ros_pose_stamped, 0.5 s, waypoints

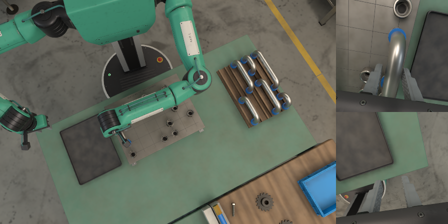R 432 -443 1038, -1 0 -100, 0 -100 0, 35. L 534 -136 1003, -1 0 -100, 15 -99 0, 35. Base. Camera 770 20 2081, -23 6 -97, 30 95 -1
right_pose: {position: {x: 0.4320, y: -0.4429, z: 1.0376}, orientation: {x: 1.000, y: -0.002, z: -0.006, w: 0.001}}
right_gripper: {position: 0.0352}
left_pose: {position: {x: 0.5336, y: -0.1360, z: 1.0026}, orientation: {x: 0.997, y: 0.074, z: -0.003, w: 0.002}}
left_gripper: {position: 0.0354}
base: {forward: 0.0000, left: 0.0000, turn_left: 0.000}

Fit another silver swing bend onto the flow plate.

right_pose: {position: {x: 0.4320, y: -0.4430, z: 1.0375}, orientation: {x: 1.000, y: -0.002, z: -0.007, w: 0.001}}
left_pose: {position: {x: 0.5356, y: -0.1175, z: 1.0544}, orientation: {x: 0.997, y: 0.074, z: -0.003, w: 0.002}}
